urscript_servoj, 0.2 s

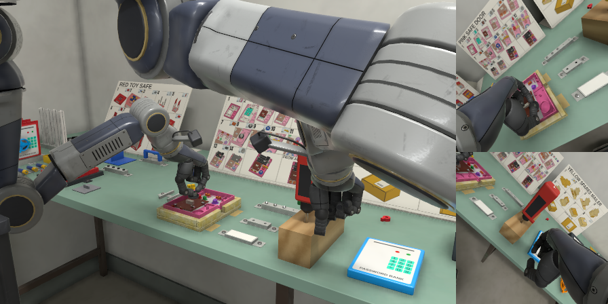R joints 106 78 -120 128 44 -41 28, 339 -300 116, 0 0 -100, 99 17 0, 4, tips 18 33 106, 18 61 108, 6 44 74, -10 40 66, -21 39 59. L joints -36 5 9 109 -15 -79 22, 438 66 71, 0 0 -100, -100 4 0, 4, tips 18 -33 107, 18 -58 108, 6 -45 62, -10 -43 56, -22 -42 51. Torso joints 622. Base. Camera -266 -518 428, 79 55 -27, 56 -83 -1
servoj([1.8581, 1.3624, -2.0882, 2.2382, 0.7705, -0.7167, 0.4968]) # right
rq_move(243) # right
set_thumb([0.018, 0.033, 0.106]) # right
set_index([0.018, 0.061, 0.108]) # right
set_middle([0.006, 0.044, 0.074]) # right
set_ring([-0.010, 0.040, 0.066]) # right
set_little([-0.021, 0.039, 0.059]) # right
servoj([-0.6276, 0.0838, 0.1637, 1.8952, -0.2698, -1.3766, 0.3924]) # left
rq_move(245) # left
set_thumb([0.018, -0.033, 0.107]) # left
set_index([0.018, -0.058, 0.108]) # left
set_middle([0.006, -0.045, 0.062]) # left
set_ring([-0.010, -0.043, 0.056]) # left
set_little([-0.022, -0.042, 0.051]) # left
set_torso([0.622])
set_base([0.000, 0.000, 0.0000])

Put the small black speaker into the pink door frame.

servoj([1.8595, 1.3619, -2.0886, 2.2407, 0.7684, -0.7179, 0.4979]) # right
set_thumb([0.018, 0.032, 0.106]) # right
set_ring([-0.010, 0.041, 0.065]) # right
servoj([-0.6472, 0.0773, 0.1446, 1.8425, -0.3067, -1.3362, 0.4692]) # left
rq_move(255) # left
set_thumb([0.018, -0.040, 0.104]) # left
set_index([0.020, -0.051, 0.104]) # left
set_middle([0.007, -0.044, 0.063]) # left
set_little([-0.021, -0.042, 0.051]) # left
set_base([0.000, 0.000, 0.0006])
